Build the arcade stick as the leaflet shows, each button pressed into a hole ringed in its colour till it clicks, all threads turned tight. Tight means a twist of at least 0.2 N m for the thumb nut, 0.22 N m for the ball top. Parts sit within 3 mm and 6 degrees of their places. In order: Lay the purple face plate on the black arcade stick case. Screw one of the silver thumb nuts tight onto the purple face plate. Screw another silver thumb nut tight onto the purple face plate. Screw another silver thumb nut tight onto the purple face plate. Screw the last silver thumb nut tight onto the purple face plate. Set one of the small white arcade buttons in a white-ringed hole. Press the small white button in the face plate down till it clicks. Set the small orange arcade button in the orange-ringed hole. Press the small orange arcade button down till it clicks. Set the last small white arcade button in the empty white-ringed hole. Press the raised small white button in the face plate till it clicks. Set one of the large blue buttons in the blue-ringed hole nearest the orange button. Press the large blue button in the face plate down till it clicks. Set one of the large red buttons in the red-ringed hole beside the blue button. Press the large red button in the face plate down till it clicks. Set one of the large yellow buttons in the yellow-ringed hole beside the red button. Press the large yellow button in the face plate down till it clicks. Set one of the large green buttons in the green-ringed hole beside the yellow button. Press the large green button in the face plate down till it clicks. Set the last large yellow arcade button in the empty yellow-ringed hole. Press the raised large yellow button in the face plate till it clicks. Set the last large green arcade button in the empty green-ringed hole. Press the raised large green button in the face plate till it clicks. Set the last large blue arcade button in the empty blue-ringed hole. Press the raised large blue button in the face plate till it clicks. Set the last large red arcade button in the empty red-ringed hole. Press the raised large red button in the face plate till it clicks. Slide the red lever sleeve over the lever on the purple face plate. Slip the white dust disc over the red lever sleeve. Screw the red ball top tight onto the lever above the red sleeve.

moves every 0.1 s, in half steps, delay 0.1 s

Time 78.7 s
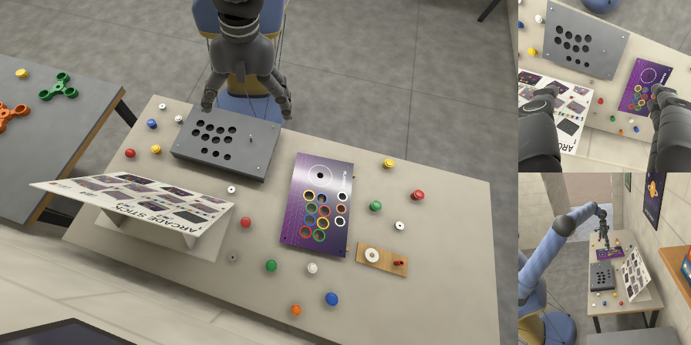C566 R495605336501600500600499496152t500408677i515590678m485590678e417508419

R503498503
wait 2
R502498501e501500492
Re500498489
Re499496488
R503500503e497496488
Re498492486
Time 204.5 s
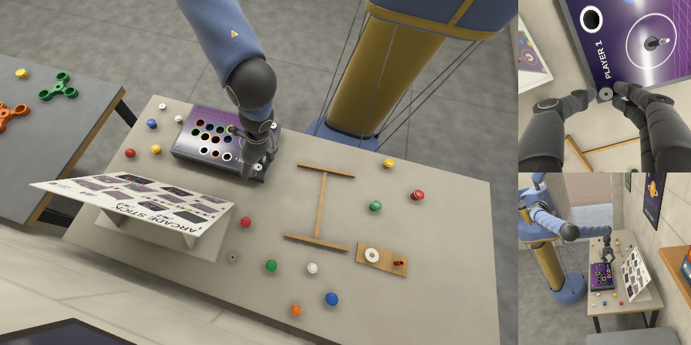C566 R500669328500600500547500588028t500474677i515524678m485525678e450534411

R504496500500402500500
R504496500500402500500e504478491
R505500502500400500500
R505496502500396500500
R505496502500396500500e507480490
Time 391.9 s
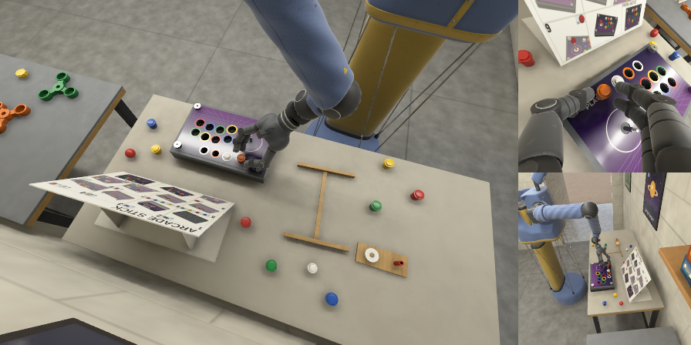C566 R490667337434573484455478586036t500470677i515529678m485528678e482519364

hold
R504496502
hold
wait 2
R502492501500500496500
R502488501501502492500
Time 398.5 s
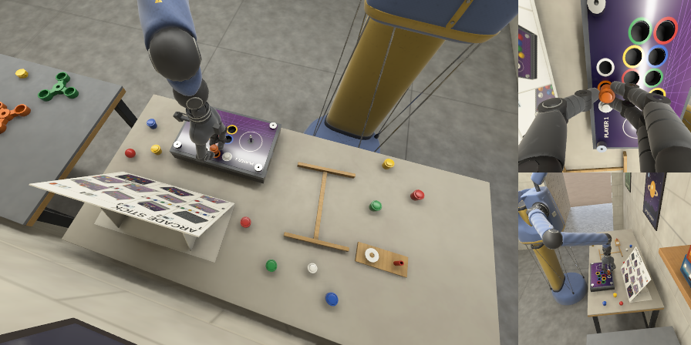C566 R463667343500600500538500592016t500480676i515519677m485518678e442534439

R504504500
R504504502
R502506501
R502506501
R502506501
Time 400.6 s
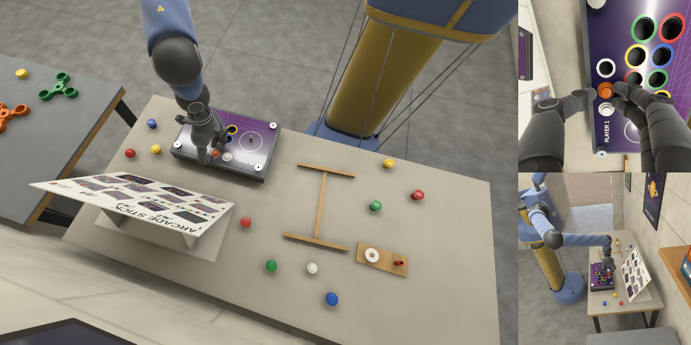C566 R463670343500600500538500592027t500474677i515524678m485524678e442536438

R508478517505500498500
R509484524508500497500e501490498
R511494529511500496500
R510502522513500495500
R506506511513500495500
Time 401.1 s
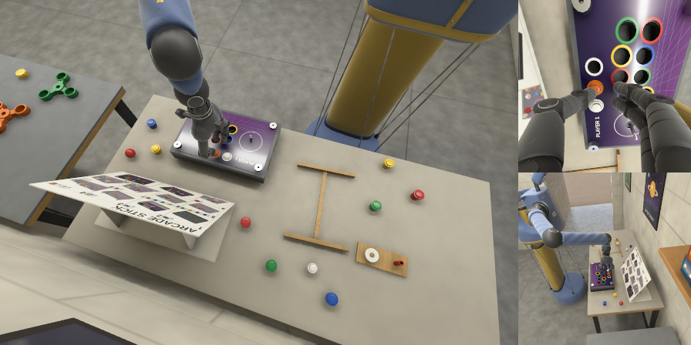C566 R465667348503600507538492592027t500474677i515524678m485524678e442534437

R503508503511500496500
R504508502508500497500
R503508503
R505508504
Rt500498501
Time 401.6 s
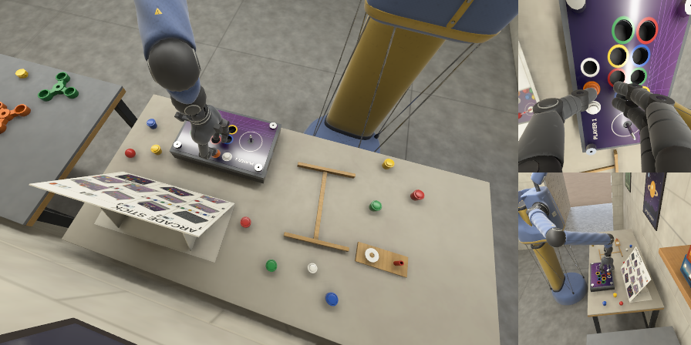C566 R465668348505599512538487592026t500475676i515524678m485524678e443534434

hold
hold
R505498504t500494501i500504500m500503500
R505488502t500493501
R513480490t500493501
R526476472500498500500t500498500
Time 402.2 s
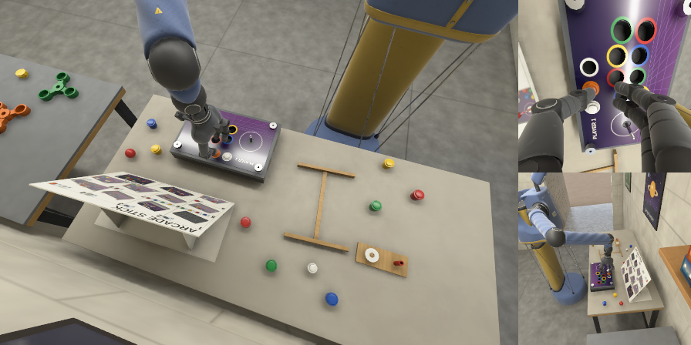C566 R465667348505599512538487592034t500470677i515527678m485527678e443533433

R544478450t500501500
R556486433499496502500t500502500e521494424
R569492415499496502500t500502500e526496408
R577494405497496501500e533502401
R581496402496496500500e537506403
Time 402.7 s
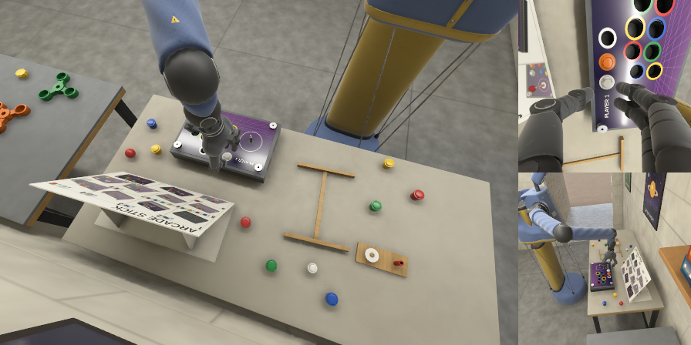C566 R478663332504599512535487593034t500471677i515528678m485527678e449532413

R581498402495494502500e541508404
R579494402495496502500e545506404
R580498404495496502500e552508403
R578498404495494502500
R581498402495494502500
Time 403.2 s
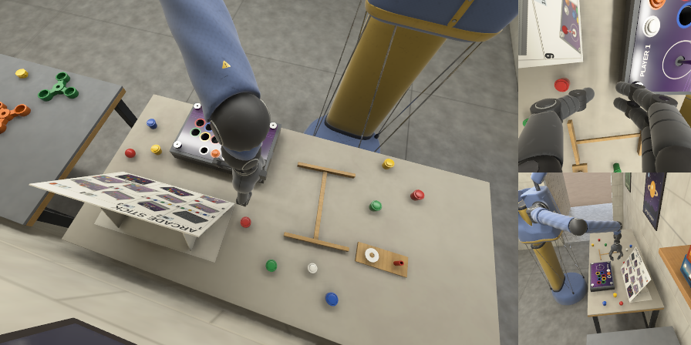C566 R499664305503600509531491594034t500471677i515528678m485527678e462533387

R581496402495494502500
R581496402493494501500
R581498402e571510415
R578498404495496502500
R580498400495494502500
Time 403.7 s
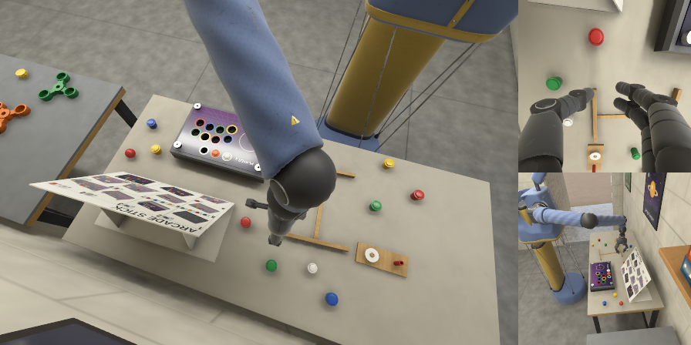C566 R519664279501600505527494596034t500471677i515528678m485527678e480535364

R577502407495494502500
R571510415493496501500
R560516428493496501500
R543526447
R530530463496498500500
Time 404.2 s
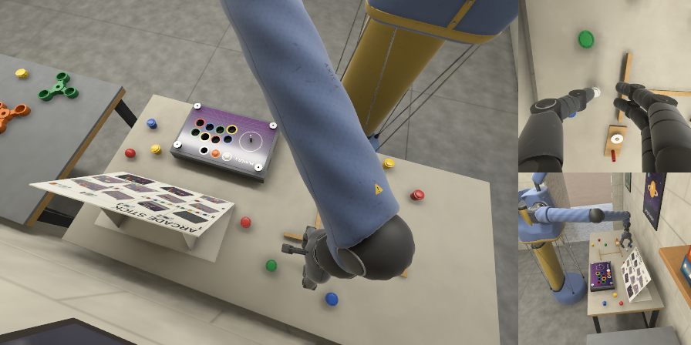C566 R537667256500600502523498597034t500471677i515528678m485527678e499540347

R517532481496498500500
R509524495497498501500
R504516502497498501500
R502506501
R501502503e506500496
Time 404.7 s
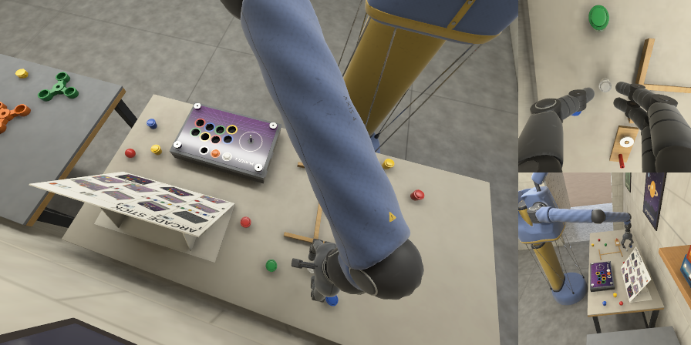C566 R540674252500600500521500598034t500471677i515528678m485527678e502544345

Re508500493
hold
hold
hold
R502496501
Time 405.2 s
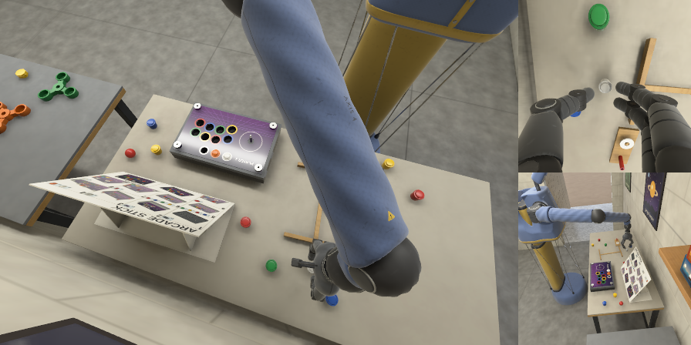C566 R540674252500600500521500598034t500471677i515528678m485527678e502543345

R502500501
R500508500
R500520500
R500528500
R501528503
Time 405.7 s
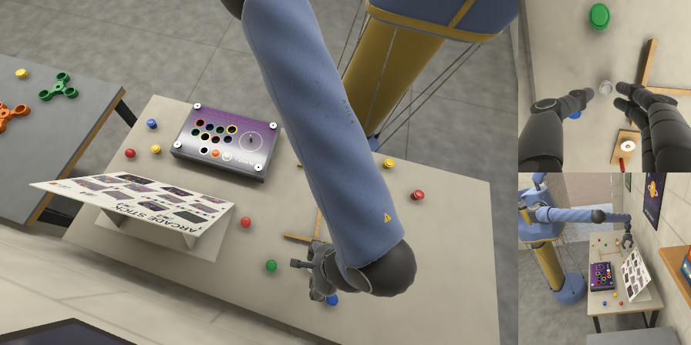C566 R539677252500600500521500598034t500471677i515528678m485527678e503546345

R501522503
R502512501
R504506502
R504502502
hold
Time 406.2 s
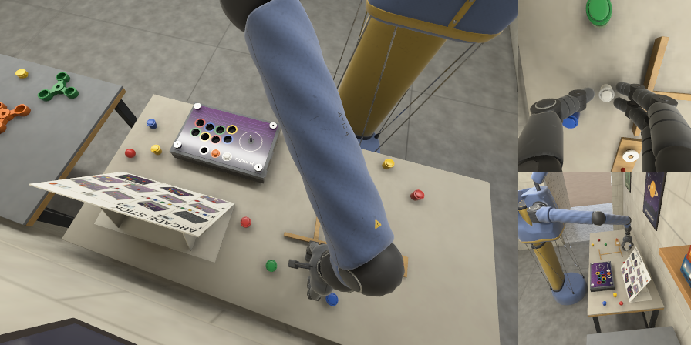C566 R539682252500600500521500598034t500471677i515528678m485527678e504549345

hold
hold
Rt500509500i500492500m500492500
Rt500511500i500489500m500489500
Rt500501500i500499500m500499500
Rt500504498i500497499m500497499
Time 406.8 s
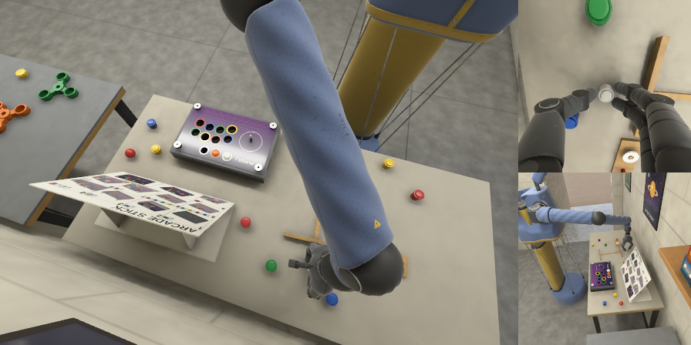C566 R539682252500600500521500598020t500478677i515521678m485520678e504549345

Rt500507497i500496498m500495498
Rt500509497i500494498m500493498
R502490501
R502480501
R499460506500502500500
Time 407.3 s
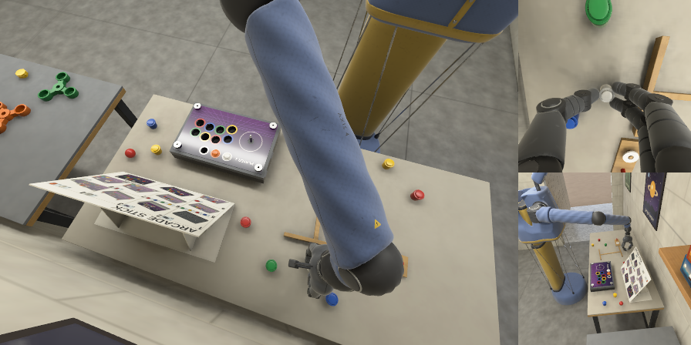C566 R539681252500600500521500598018t500480676i515521677m485520678e503548345

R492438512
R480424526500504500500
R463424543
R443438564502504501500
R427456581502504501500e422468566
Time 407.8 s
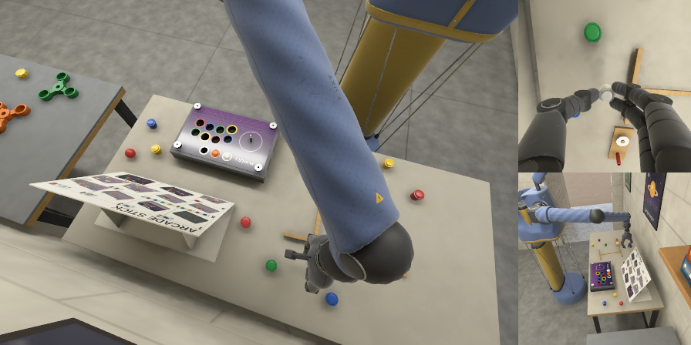C566 R533665259500600499523501597018t500480676i515521677m485520678e491537354

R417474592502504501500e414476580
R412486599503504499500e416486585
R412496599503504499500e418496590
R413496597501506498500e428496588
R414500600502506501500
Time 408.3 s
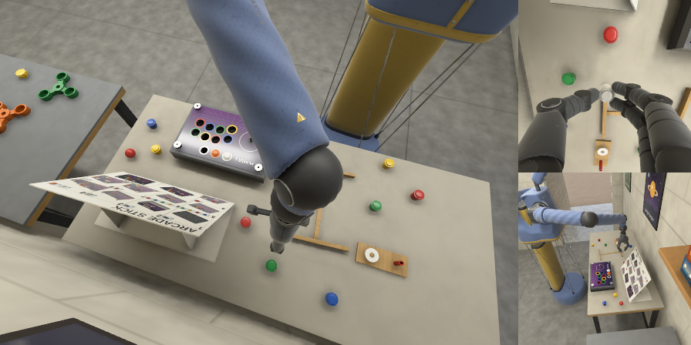C566 R511661283500600499527501596017t500480676i515521677m485520678e468532378

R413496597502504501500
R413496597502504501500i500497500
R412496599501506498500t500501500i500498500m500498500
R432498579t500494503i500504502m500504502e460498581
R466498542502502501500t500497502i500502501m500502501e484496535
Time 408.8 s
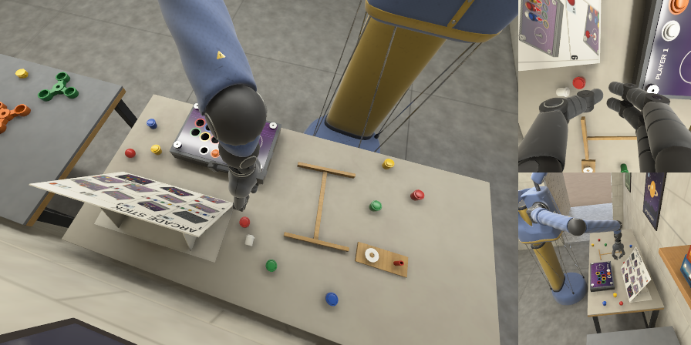C566 R487661309500600499532501595006t500486674i515516676m485514676e453531404

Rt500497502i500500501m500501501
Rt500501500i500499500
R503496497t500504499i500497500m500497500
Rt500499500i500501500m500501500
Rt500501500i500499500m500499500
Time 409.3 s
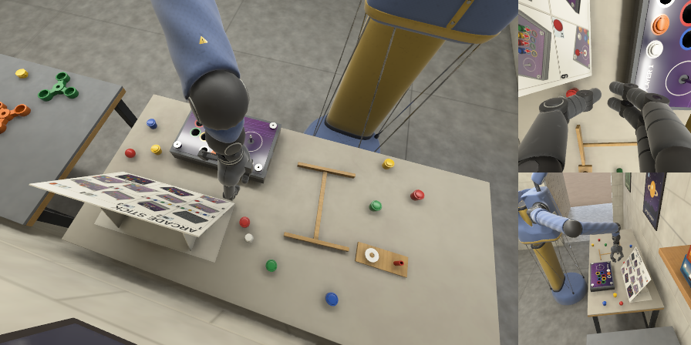C566 R485661311500600500532500595010t500484676i515517677m485516677e453530405

Rt500495501i500503501m500504501
R504492495t500488501i500510501m500511501
R506488487t500488501i500511501m500511501
R509486469i500508500m500508500
R514486449
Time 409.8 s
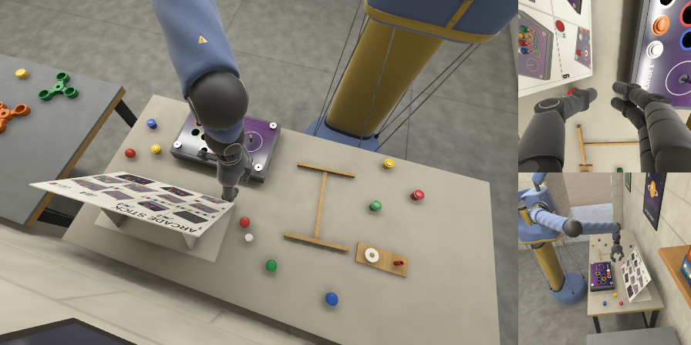C566 R485660310500600500532500595030t500473677i515526678m485525679e454530402

R519490423
R523494405
R525502400499512502500
R523508405499530502500e552522418
R519524423497550501500e545534433
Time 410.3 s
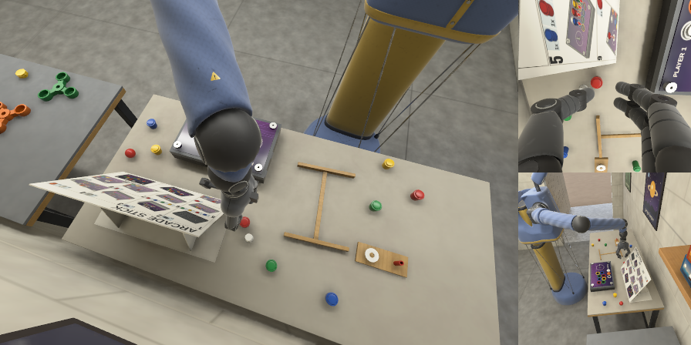C566 R490660287500600501538499593034t500471677i515528678m485527678e465533382

R514536439497566501500
R508544462497576501500
R506544481499576502500
R503536493499566502500
R503526497497552501500
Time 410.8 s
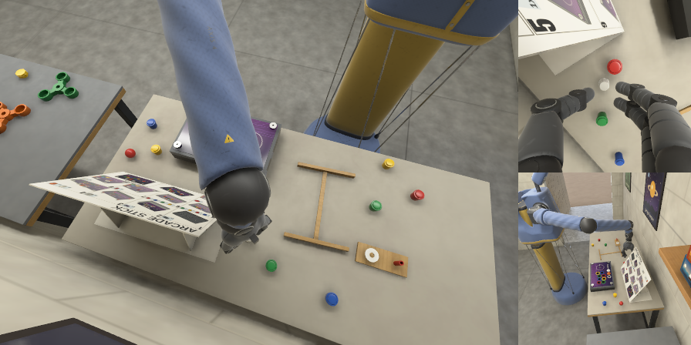C566 R492670275501600501584499554034t500471677i515528678m485527678e471545374

R502514501497532501500
R503508503499514502500
hold
hold
R502498501
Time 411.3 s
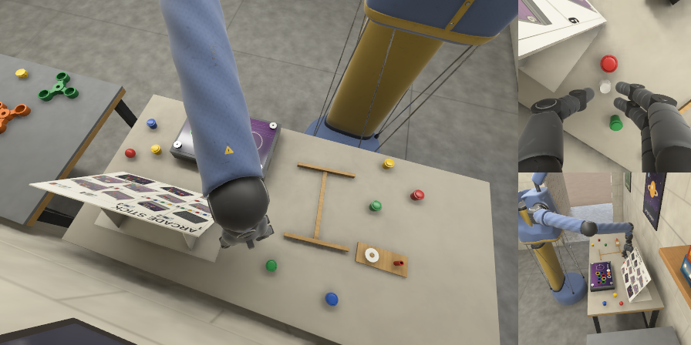C566 R492674275500600500593500536034t500471677i515528678m485527678e471548374

hold
hold
hold
R502504501
R501512503e508506493
R501524503
